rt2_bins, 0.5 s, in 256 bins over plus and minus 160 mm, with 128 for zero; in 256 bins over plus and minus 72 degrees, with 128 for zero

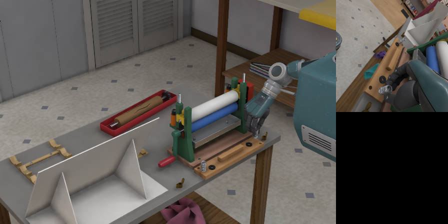R 507 -271 68, 14 0 -99, 1 100 0, 11, tips 15 31 125, 24 59 126, 7 55 126, -10 40 60, -21 40 55. Base. Camera -491 1057 1116, 64 -57 -51, -67 -74 -1

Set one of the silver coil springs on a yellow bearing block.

0 145 134 216 128 128 128 255 128 128 128 128 128 128 128 128 128 128 128 128 128 128 128 128 128 128
